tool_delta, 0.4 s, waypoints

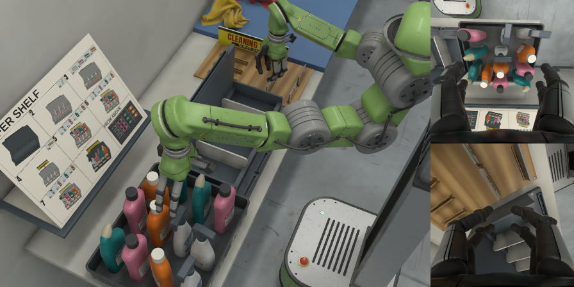R 193 1191 1233, -7 100 -6, 58 -1 -81, 29, tips 18 -22 146, 18 23 146, -18 23 146, -18 -22 146. L -80 965 613, 0 100 0, -43 0 -90, 126, tips 18 74 147, 18 -74 147, -18 -74 147, -18 74 147. Base. Camera 1311, 0 79 61, 100 0 0

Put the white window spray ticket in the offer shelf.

R544472543497509447501t500500500i500500500m500500500r500500500 L500500500 B500500500
